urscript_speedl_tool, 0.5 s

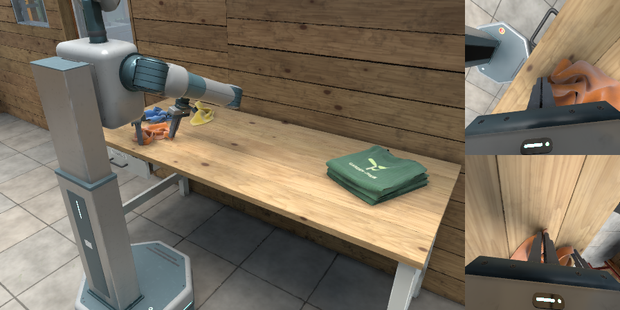R -348 819 1779, -37 93 -1, -56 -23 -79, 6. L -502 827 1718, 0 100 0, -15 0 99, 3. Base. Camera 1648, -1 47 88, 100 3 0

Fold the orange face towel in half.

speedl(in_tool([0.007, 0.008, -0.047, 0.12, 0.15, 0.00]), a=5) # right
rq_move(240) # right
speedl(in_tool([-0.006, 0.004, -0.048, 0.01, 0.00, 0.03]), a=5) # left
rq_move(253) # left
set_base([0.000, 0.000, 0.000])
